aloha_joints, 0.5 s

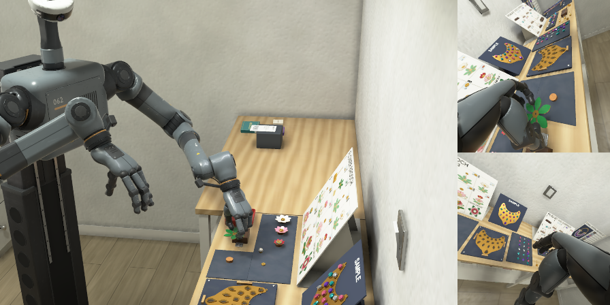R joints 31 67 -17 131 54 -90 52, 540 -239 356, 0 0 -100, 100 0 0, 96, tips 17 -13 122, 29 106 123, 6 107 125, -18 107 121. L joints 19 44 -40 102 34 -52 20, 577 176 58, 0 0 -100, -90 45 1, 21, tips 17 -20 108, 26 -71 109, 6 -44 70, -13 -41 62. Torso joints 738. Base. Camera 1413 -1120 967, -51 77 -38, 84 55 -2
[0.326, 0.762, -0.689, 1.779, 0.588, -0.914, 0.341, 0.22, 0.017, -0.020, 0.108, 0.026, -0.071, 0.109, 0.006, -0.044, 0.070, -0.013, -0.041, 0.062, 0.534, 1.165, -0.301, 2.287, 0.941, -1.571, 0.910, 1.00, 0.017, -0.013, 0.122, 0.029, 0.106, 0.123, 0.006, 0.107, 0.125, -0.018, 0.107, 0.121, 0.738, 0.000, 0.000, 0.000]

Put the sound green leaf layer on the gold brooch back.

[0.204, 0.932, -0.595, 1.853, 0.732, -0.836, 0.240, 0.18, 0.018, -0.021, 0.107, 0.026, -0.069, 0.108, 0.006, -0.044, 0.069, -0.013, -0.041, 0.062, 0.533, 1.165, -0.301, 2.286, 0.941, -1.570, 0.909, 1.00, 0.017, -0.013, 0.122, 0.029, 0.106, 0.124, 0.006, 0.107, 0.125, -0.018, 0.107, 0.121, 0.738, 0.000, 0.000, 0.000]
